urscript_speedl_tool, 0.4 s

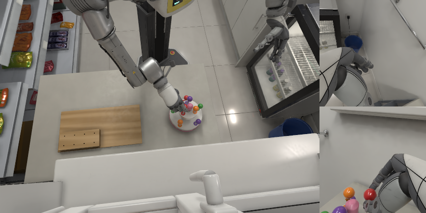R 130 760 290, 56 82 -14, 25 -33 -91, 11, tips 15 30 134, 17 67 135, 7 48 68, -12 47 60. L 464 610 469, -35 66 -67, -90 -44 4, 104, tips 9 10 133, 25 -112 135, 6 -113 135, -11 -113 131. Base. Camera 950, 2 93 36, 100 -2 0

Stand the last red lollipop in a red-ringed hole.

speedl(in_tool([-0.019, -0.010, 0.033, 0.01, 0.00, 0.00]), a=5) # right
rq_move(255) # right
set_thumb([0.000, 0.000, 0.000]) # right
set_index([0.000, 0.000, 0.000]) # right
set_middle([0.000, 0.000, 0.000]) # right
set_ring([0.000, 0.000, 0.000]) # right
speedl(in_tool([0.000, 0.000, 0.000, 0.00, 0.00, 0.00]), a=5) # left
rq_move(0) # left
set_thumb([0.000, 0.000, 0.000]) # left
set_index([0.000, 0.000, 0.000]) # left
set_middle([0.000, 0.000, 0.000]) # left
set_ring([0.000, 0.000, 0.000]) # left
set_base([0.000, 0.000, 0.000])
